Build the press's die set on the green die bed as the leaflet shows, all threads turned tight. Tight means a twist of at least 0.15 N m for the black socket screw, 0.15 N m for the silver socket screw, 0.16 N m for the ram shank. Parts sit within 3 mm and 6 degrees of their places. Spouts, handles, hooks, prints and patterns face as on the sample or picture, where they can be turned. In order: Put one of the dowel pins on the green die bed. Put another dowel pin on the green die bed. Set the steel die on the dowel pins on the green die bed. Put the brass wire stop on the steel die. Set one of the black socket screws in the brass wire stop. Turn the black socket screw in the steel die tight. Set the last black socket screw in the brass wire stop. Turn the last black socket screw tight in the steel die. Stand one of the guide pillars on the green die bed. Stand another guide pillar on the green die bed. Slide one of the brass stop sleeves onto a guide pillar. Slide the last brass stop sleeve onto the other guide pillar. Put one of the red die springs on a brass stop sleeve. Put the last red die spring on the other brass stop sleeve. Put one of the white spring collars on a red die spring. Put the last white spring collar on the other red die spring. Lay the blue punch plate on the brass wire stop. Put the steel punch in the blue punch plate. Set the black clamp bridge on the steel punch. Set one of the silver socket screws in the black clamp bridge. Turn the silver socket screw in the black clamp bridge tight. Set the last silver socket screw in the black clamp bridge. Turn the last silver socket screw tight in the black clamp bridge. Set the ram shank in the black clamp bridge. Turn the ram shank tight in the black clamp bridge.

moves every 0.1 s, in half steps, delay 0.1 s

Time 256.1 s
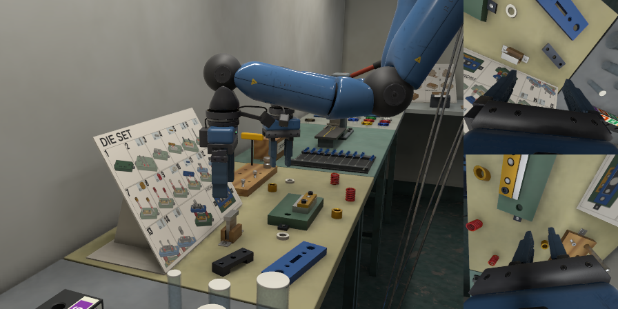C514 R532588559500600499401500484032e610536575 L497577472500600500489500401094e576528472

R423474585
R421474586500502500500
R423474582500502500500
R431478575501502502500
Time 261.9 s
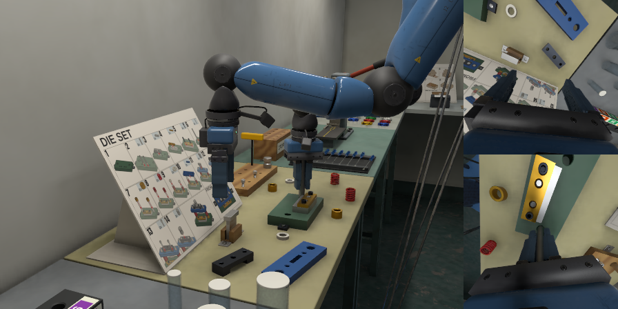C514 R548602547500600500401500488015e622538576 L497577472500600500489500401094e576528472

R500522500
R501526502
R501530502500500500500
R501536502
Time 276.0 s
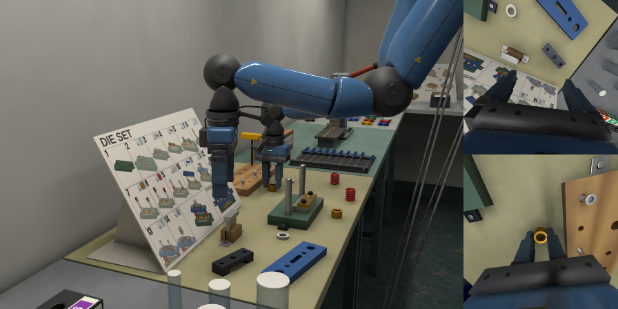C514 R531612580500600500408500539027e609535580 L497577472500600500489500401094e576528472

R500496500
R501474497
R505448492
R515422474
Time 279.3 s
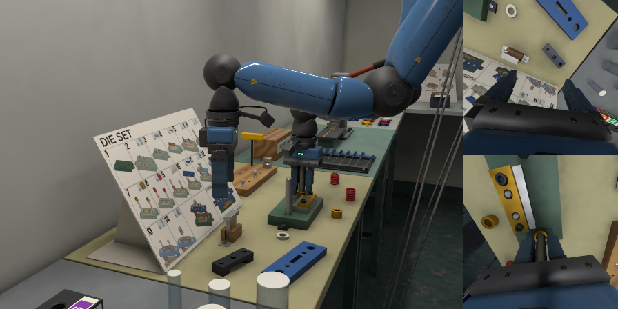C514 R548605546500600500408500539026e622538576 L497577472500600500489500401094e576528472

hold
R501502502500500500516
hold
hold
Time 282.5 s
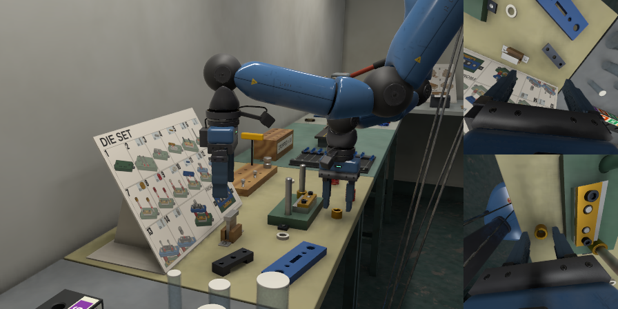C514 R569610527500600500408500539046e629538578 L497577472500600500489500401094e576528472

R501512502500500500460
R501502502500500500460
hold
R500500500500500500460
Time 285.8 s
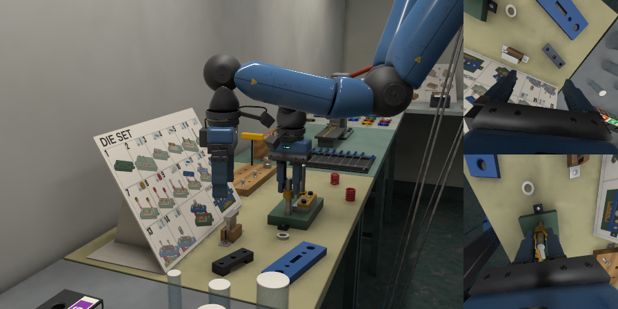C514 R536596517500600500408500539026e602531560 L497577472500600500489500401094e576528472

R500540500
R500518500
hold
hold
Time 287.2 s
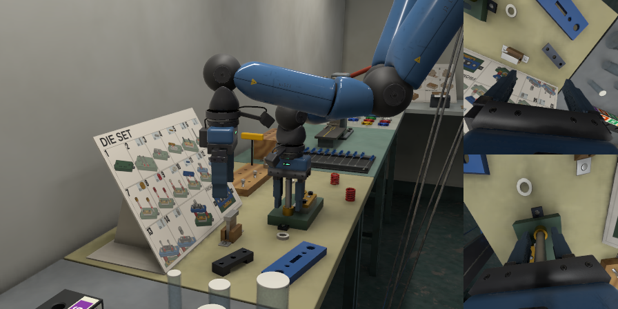C514 R536603517500600500408500539042e602531560 L497577472500600500489500401094e576528472

R502394499
R504392507
R511402519
R524432539
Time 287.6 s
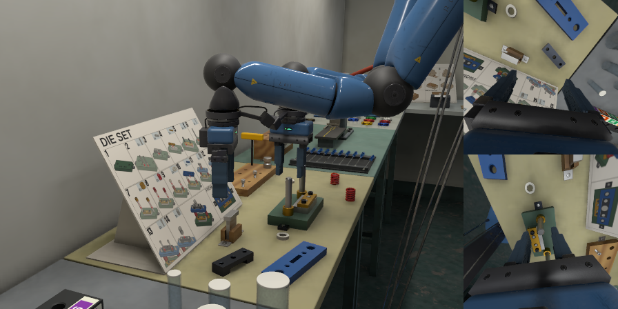C514 R536581518499600500408500539046e603532561 L497577472500600500489500401094e576528472

R537468564
R550498586
R559516600
R562526605
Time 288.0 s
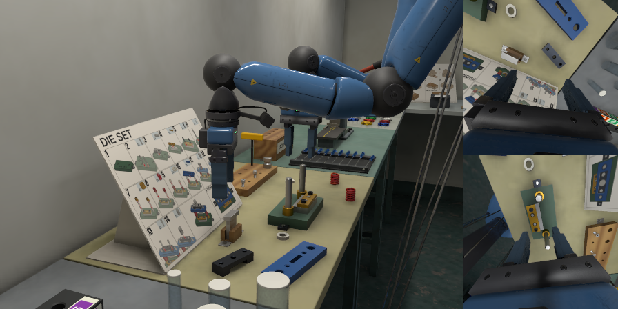C514 R545575533500600500408500539046e612535569 L497577472500600500489500401094e576528472

R562530605
R559530604
R560530606
R560528606
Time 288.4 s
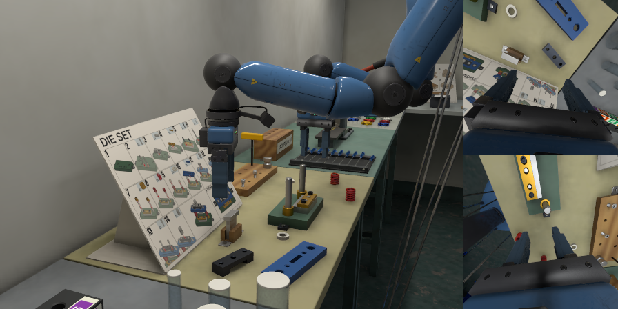C514 R559582557500600499408500539046e631538580 L497577472500600500489500401094e576528472

R561528603
R562530605
R560530606
R555538598
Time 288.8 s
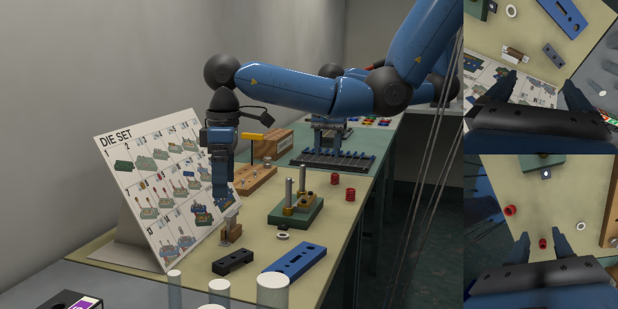C514 R573588580500600499408500539046e651536580 L497577472500600500489500401094e576528472

R547550584
R534556559
R516552530
R505538511
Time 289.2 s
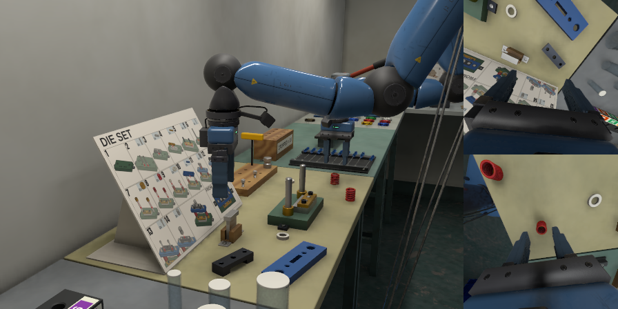C514 R582599596500600499408500539046e657534571 L497577472500600500489500401094e576528472

R500516504
hold
hold
R500500500
R500510500
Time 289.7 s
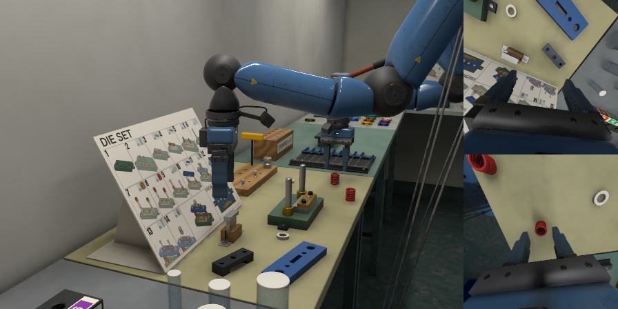C514 R582602597500600500408500539046e657534570 L497577472500600500489500401094e576528472

R500526500
R500532500
R498530501
R498522501
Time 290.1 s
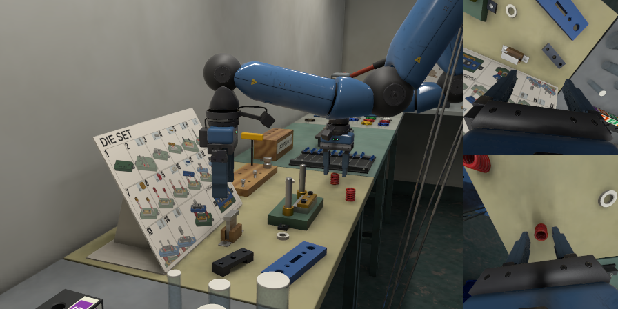C514 R582608597500600500408500539046e656534571 L497577472500600500489500401094e576528472

hold
hold
R500500500500500500460
R502500499500500500460
R500498500500500500460
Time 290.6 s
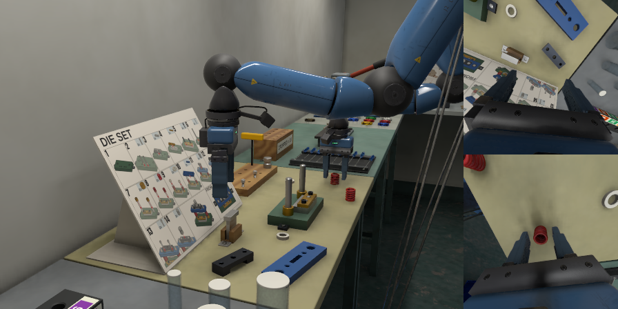C514 R582610597500600500408500539046e656534571 L497577472500600500489500401094e576528472

hold
R500500500500500500460
hold
R499496498
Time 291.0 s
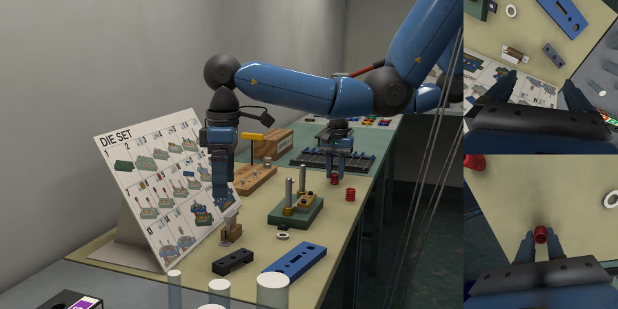C514 R582610597500600500408500539026e656534571 L497577472500600500489500401094e576528472

R498480497
R494460490
R481442469
R467432450
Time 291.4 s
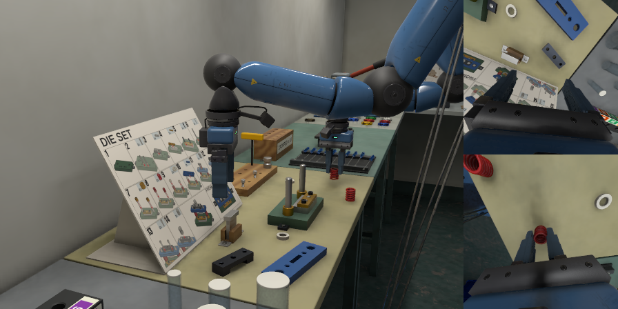C514 R581604595500600500408500540026e656534571 L497577472500600500489500401094e576528472

R457432437
R452436429
R449436424
R450438423
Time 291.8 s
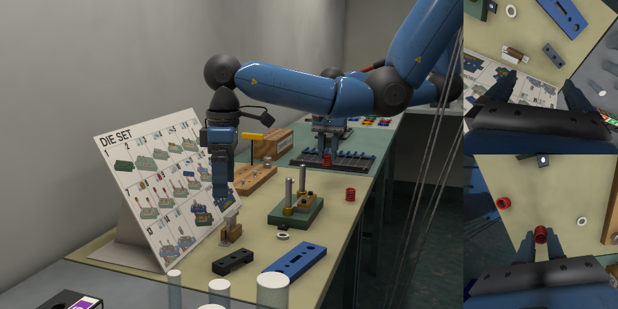C514 R571589580500600501408500539026e652536579 L497577472500600500489500401094e576528472

R449440421
R447444420
R444454417
R444468417
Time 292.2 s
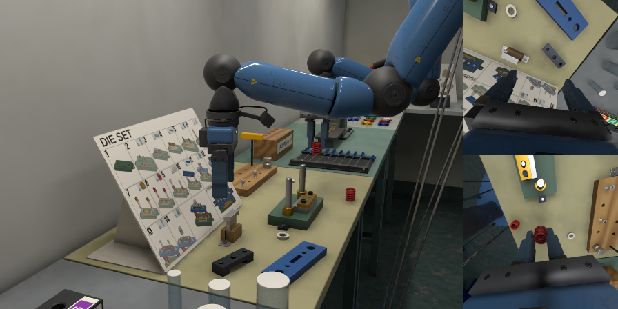C514 R559576563500600500408500539026e637538581 L497577472500600500489500401094e576528472

R450490425
R460510438
R476522461
R490526483
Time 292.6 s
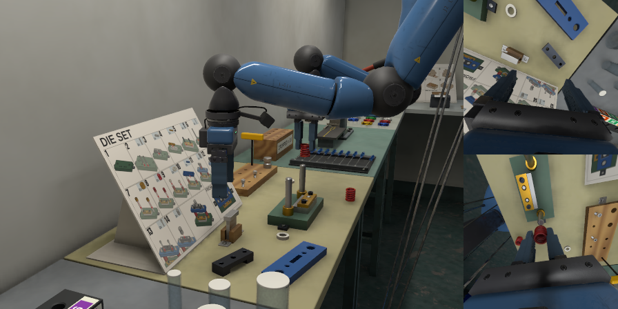C514 R549575547500600500408500539026e622538576 L497577472500600500489500401094e576528472

R498518497
hold
hold
hold
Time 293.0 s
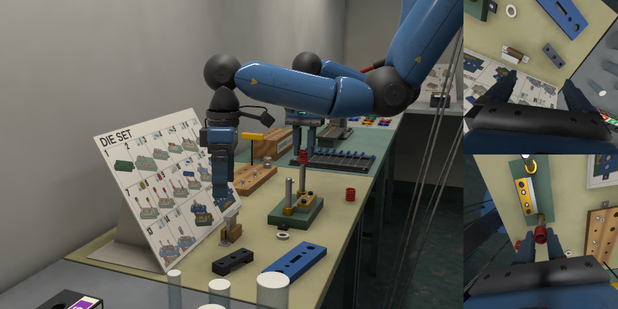C514 R549578546500600500408500539026e621538575 L497577472500600500489500401094e576528472

R498500501
R498504501
R500510500
R501516502
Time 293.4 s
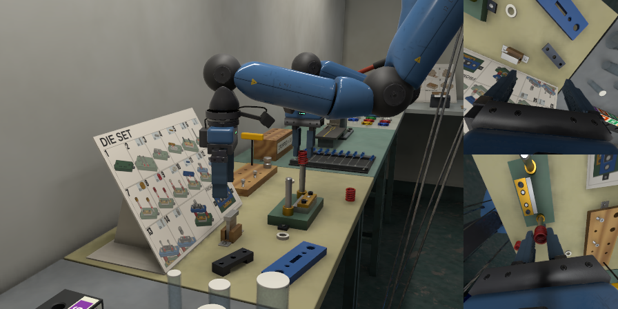C514 R548579546500600500408500539026e621538575 L497577472500600500489500401094e576528472

R501524502
R500534500
R502554499
R502568499
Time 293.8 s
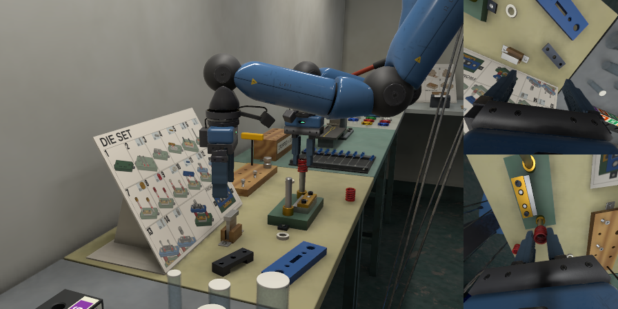C514 R548586547500600500408500539026e622538576 L497577472500600500489500401094e576528472

R500562500
R500548500
R500526500
hold
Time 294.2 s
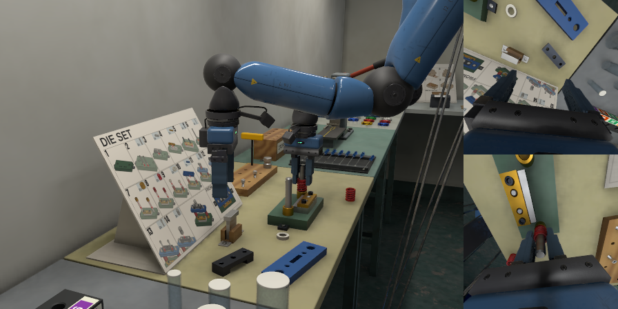C514 R548599547500600500408500539026e623538576 L497577472500600500489500401094e576528472

hold
hold
R503502501500500500516
hold
hold
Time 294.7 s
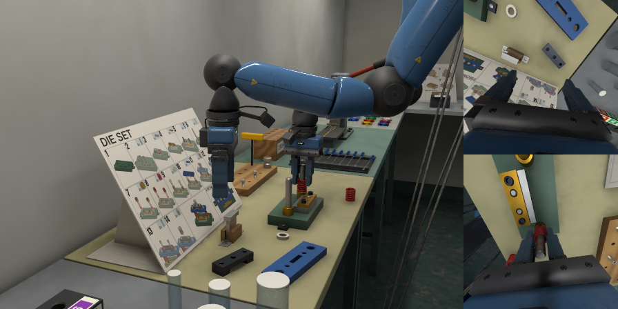C514 R548599547500600500408500539026e623538576 L497577472500600500489500401094e576528472

hold
hold
R500500500
R500494500
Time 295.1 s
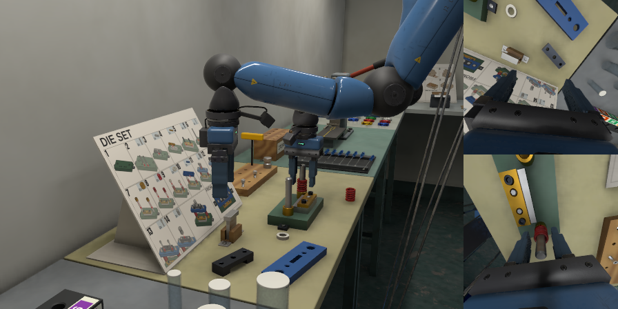C514 R549599547500600500408500539042e623538576 L497577472500600500489500401094e576528472

R500466500
R500438500500500500504
R501418502
R504414507
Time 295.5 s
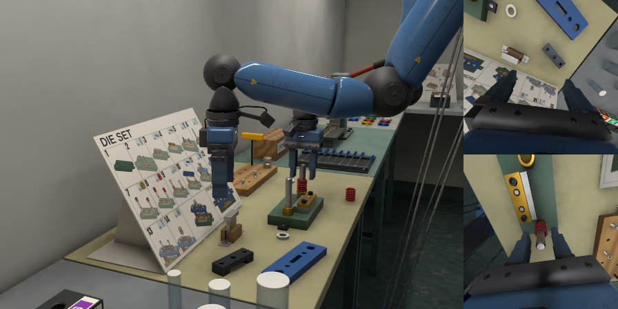C514 R549592547500600500408500539042e623538576 L497577472500600500489500401094e576528472

R515440521
R529476536
R553514548
R574540548
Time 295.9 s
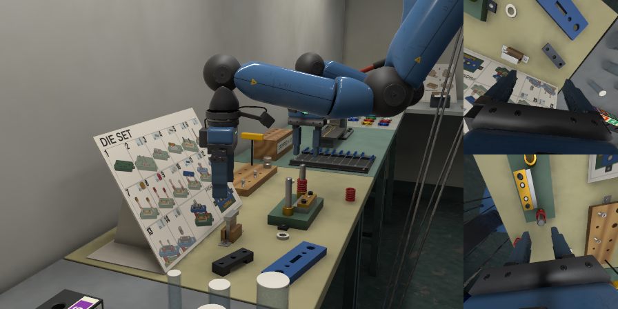C514 R552579551500600500408500539042e626538577 L497577472500600500489500401094e576528472

R594552534
R605556518
R600558507
R588558502
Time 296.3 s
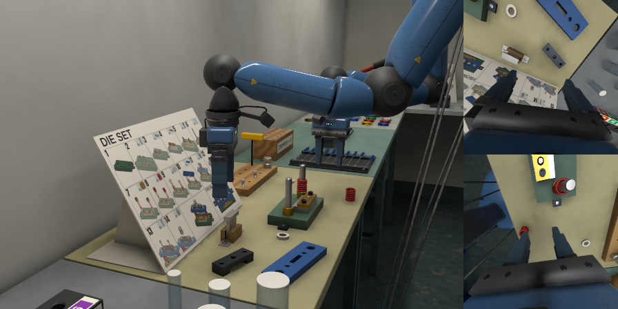C514 R572590559500600500408500539046e647537585 L497577472500600500489500401094e576528472

R557554501
R526544500
R507524500
hold
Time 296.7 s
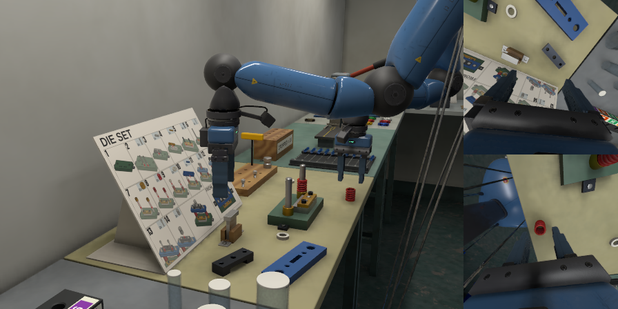C514 R585601559500600500408500539046e658534591 L497577472500600500489500401094e576528472

R500500500
hold
R500502500
R499516498
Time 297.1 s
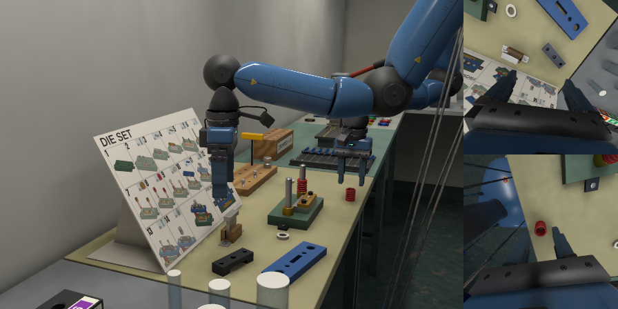C514 R585602559500600500408500539046e658534591 L497577472500600500489500401094e576528472

R499530498
R500532500
R500528500500500500460
R500516500500500500460
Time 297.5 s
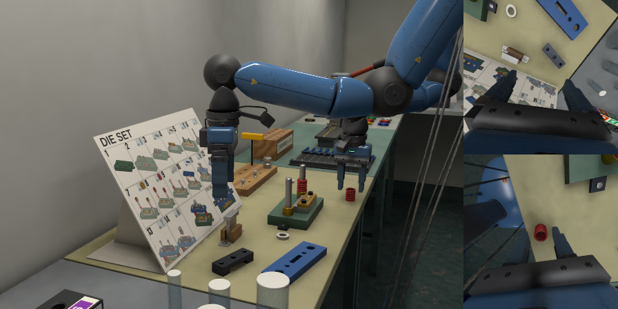C514 R585608559500600500408500539046e657534591 L497577472500600500489500401094e576528472

R500504500500500500460
hold
R500498500500500500464
hold
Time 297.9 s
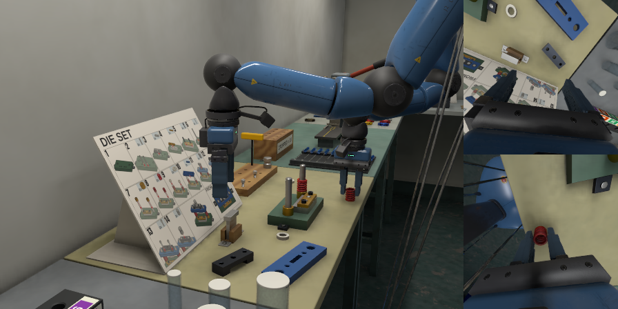C514 R585610559500600500408500539026e656534591 L497577472500600500489500401094e576528472

R500496500
R498478497
R492456491
R471442476
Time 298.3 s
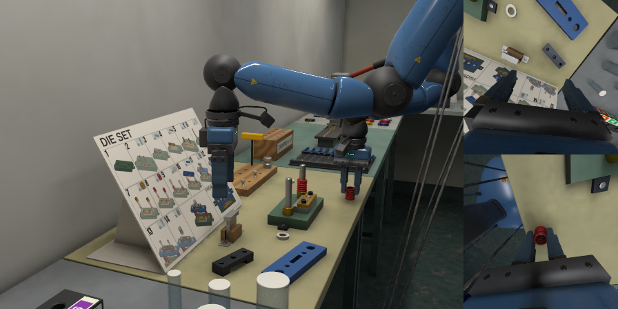C514 R584608559500600500408500539026e656534591 L497577472500600500489500401094e576528472

R451434458500500500500
R435432444
R427436439
R426436437
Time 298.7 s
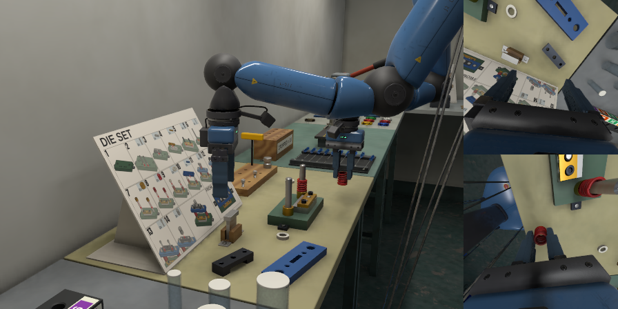C514 R575594550500600500408500539026e646537587 L497577472500600500489500401094e576528472

R428438436
R428440436
R425446435
R422456433
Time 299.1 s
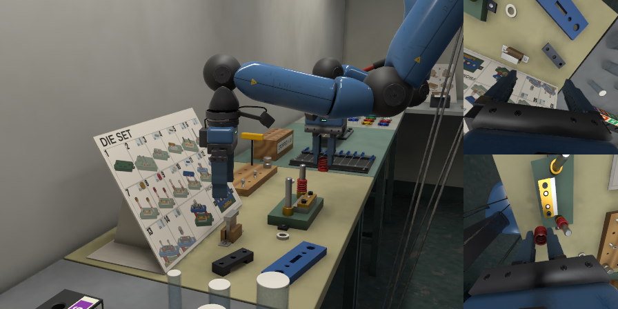C514 R558580536500600500408500539026e625538576 L497577472500600500489500401094e576528472

R421468431
R426488437
R439508446
R463524466
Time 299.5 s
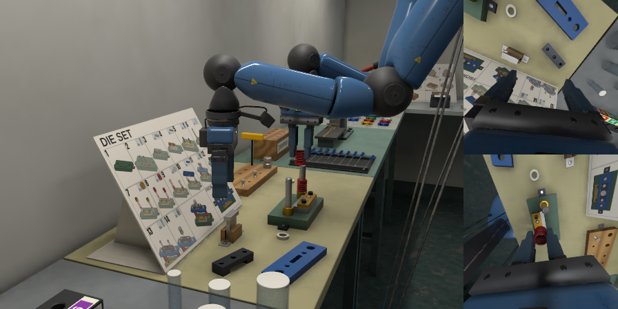C514 R541573521501600501408500539026e606533563 L497577472500600500489500401094e576528472

R484528486
R496518498
R501506502
hold
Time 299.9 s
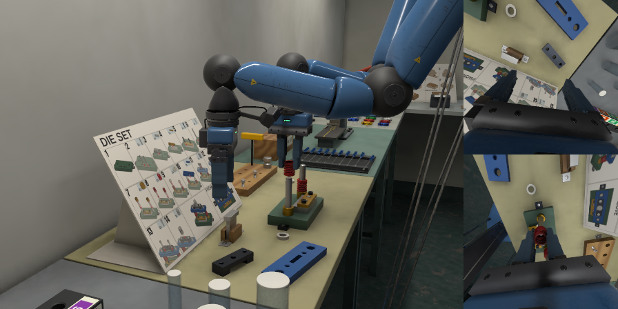C514 R536578516500600500408500539026e602531560 L497577472500600500489500401094e576528472

hold
R499500498
R498502497
R499502498
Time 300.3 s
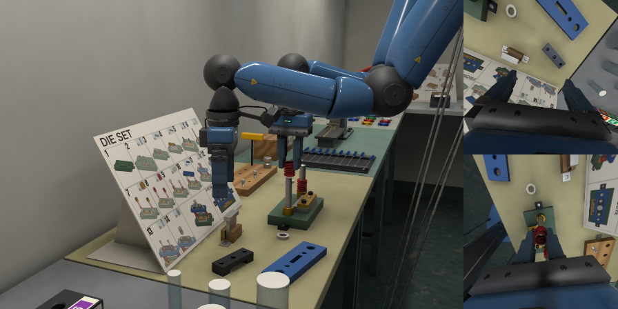C514 R536579517500600500408500539026e602531560 L497577472500600500489500401094e576528472

R500504500
R500508500
R501516502
R501526502
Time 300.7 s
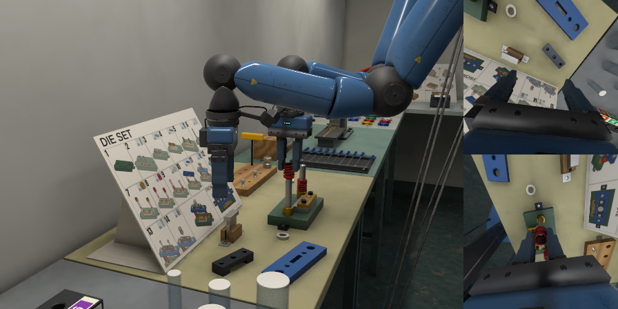C514 R535580516500600500408500539026e602531560 L497577472500600500489500401094e576528472

R501536502
R500554500
R500568500
R502560499
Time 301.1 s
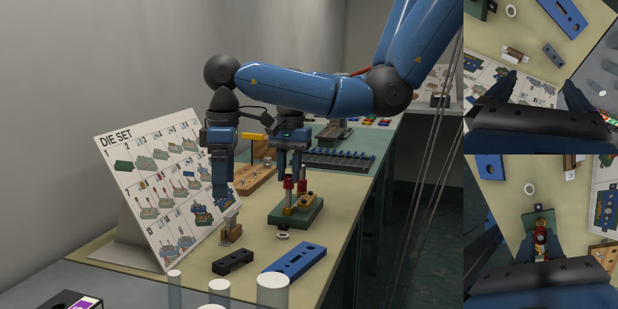C514 R535589516500600500408500539026e602531560 L497577472500600500489500401094e576528472

R502544499
R500522500
hold
R501502502
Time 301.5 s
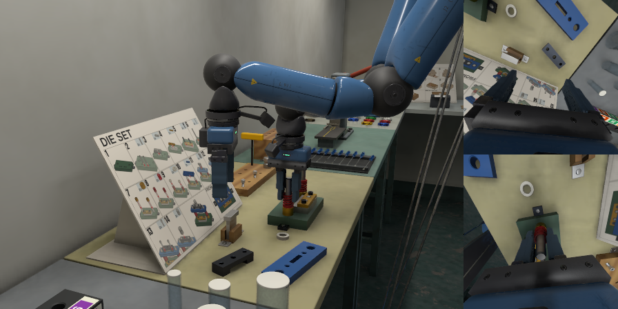C514 R535599516500600500408500539026e602531560 L497577472500600500489500401094e576528472

hold
R501502502500500500516
hold
hold
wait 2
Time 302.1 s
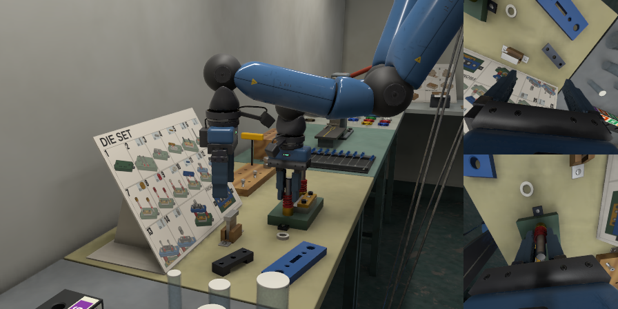C514 R536599516500600500408500539031e602531560 L497577472500600500489500401094e576528472

hold
hold
R502482499
R500454500500500500505
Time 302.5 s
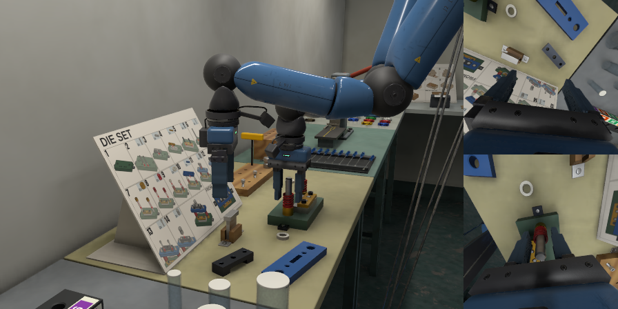C514 R536599517500600500408500539042e602531560 L497577472500600500489500401094e576528472

R500430500
R502418503
R508424516
R514440538
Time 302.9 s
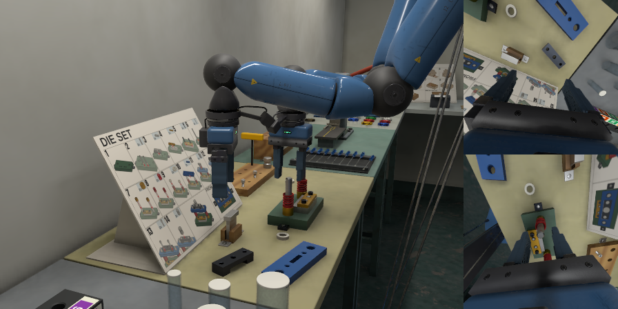C514 R536583517500600500408500539047e603532561 L497577472500600500489500401094e576528472

R523462565
R532482591
R536496605
R534504610
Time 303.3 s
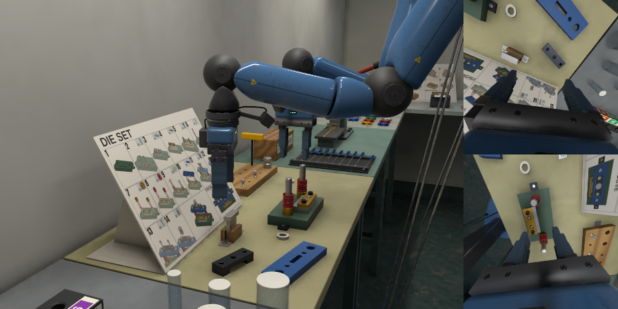C514 R541576533500600500408500539047e609535568 L497577472500600500489500401094e576528472

R530512611
R526520608
R519530608
R512540608
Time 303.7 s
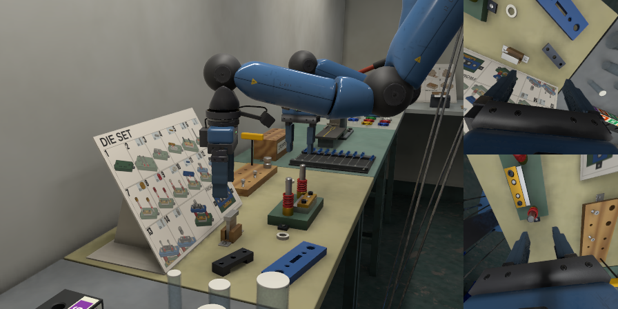C514 R548579557500600499408500539047e622538577 L497577472500600500489500401094e576528472

R504548606
R499556602
R495560599
R494562597
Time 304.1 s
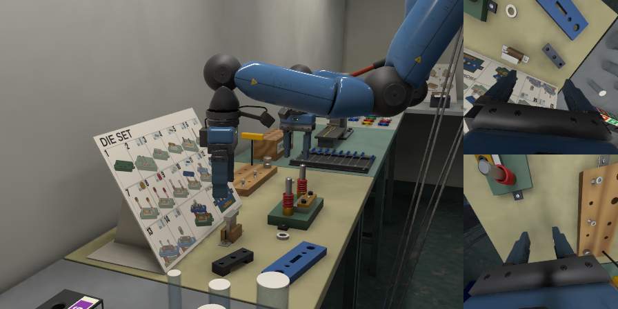C514 R548590580500600499408500539047e628538579 L497577472500600500489500401094e576528472

R494562590
R494564579
R495558557
R497546530
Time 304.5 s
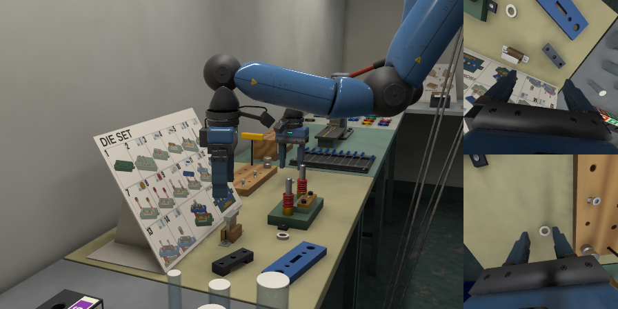C514 R547603599500600499408500539047e625538581 L497577472500600500489500401094e576528472

R500530512
hold
hold
R500502500
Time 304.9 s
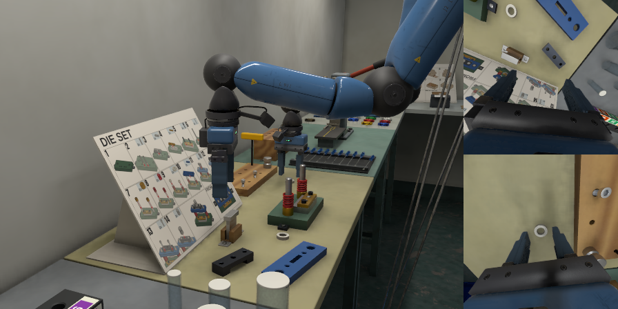C514 R547609601500600500408500539047e623538582 L497577472500600500489500401094e576528472

R500512500
R497522499
R497524499
R500520500500500500460
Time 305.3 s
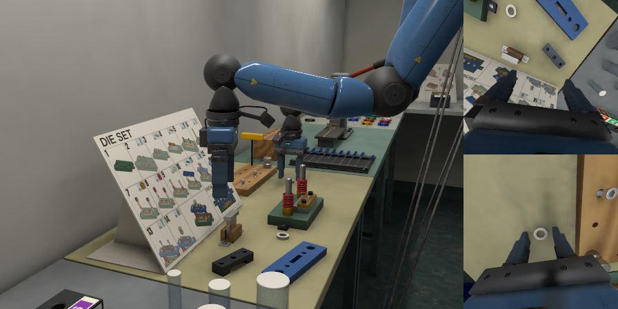C514 R546612601500600500408500539047e623538582 L497577472500600500489500401094e576528472

R502512499500500500460
R502504499500500500460
hold
R503500501500500500465
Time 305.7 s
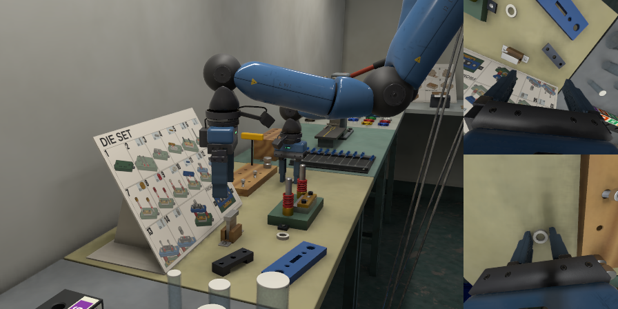C514 R547614601500600500408500539029e622538582 L497577472500600500489500401094e576528472

hold
R500496500
R499476494
R500452484
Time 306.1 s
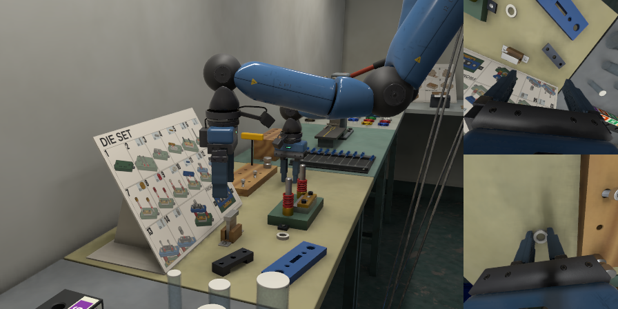C514 R547613601500600500408500539027e622538582 L497577472500600500489500401094e576528472

R503434458
R503424432
R504424415
R504424406
